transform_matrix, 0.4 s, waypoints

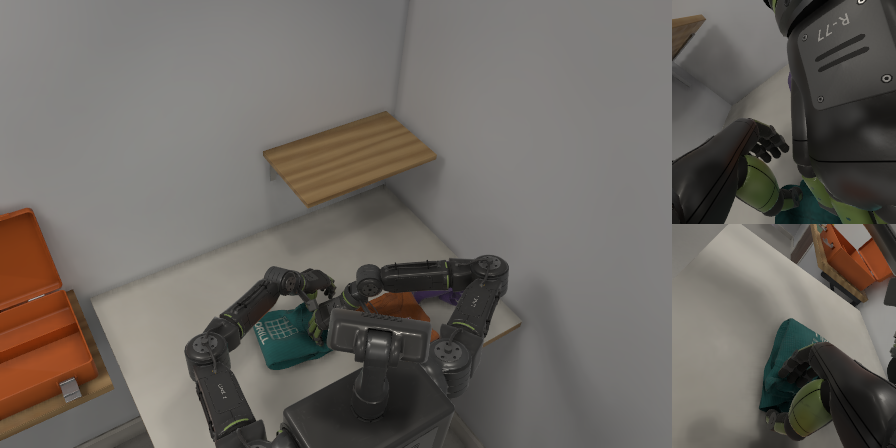R 387 -167 48, -2 -6 -100, 33 94 -6, 45, tips 15 17 124, 21 77 125, 4 77 125, -13 78 121, -28 79 109. L 506 -205 55, 3 -15 -99, -19 97 -15, 48, tips 15 -15 124, 21 -79 125, 4 -79 125, -13 -79 122, -28 -81 109. Base. Camera -413 401 1429, 59 -41 -70, -54 -84 5
right matrix: -0.944 0.328 -0.016 0.387 0.329 0.943 -0.057 -0.167 -0.004 -0.059 -0.998 0.048; gripper: 0.045; thumb: 0.015 0.017 0.124; index: 0.021 0.077 0.125; middle: 0.004 0.077 0.125; ring: -0.013 0.078 0.121; little: -0.028 0.079 0.109
left matrix: -0.981 -0.191 0.025 0.506 -0.193 0.970 -0.150 -0.205 0.004 -0.152 -0.988 0.055; gripper: 0.048; thumb: 0.015 -0.015 0.124; index: 0.021 -0.079 0.125; middle: 0.004 -0.079 0.125; ring: -0.013 -0.079 0.122; little: -0.028 -0.081 0.109
base: 0.000 0.000 0.000

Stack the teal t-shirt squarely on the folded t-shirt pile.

right matrix: -0.944 0.330 0.001 0.387 0.330 0.944 -0.003 -0.142 -0.002 -0.003 -1.000 0.110; gripper: 0.050; thumb: 0.015 0.014 0.124; index: 0.021 0.079 0.125; middle: 0.004 0.080 0.125; ring: -0.013 0.080 0.121; little: -0.028 0.082 0.109
left matrix: -0.985 -0.172 0.015 0.520 -0.173 0.981 -0.092 -0.168 0.001 -0.093 -0.996 0.119; gripper: 0.050; ring: -0.013 -0.080 0.122
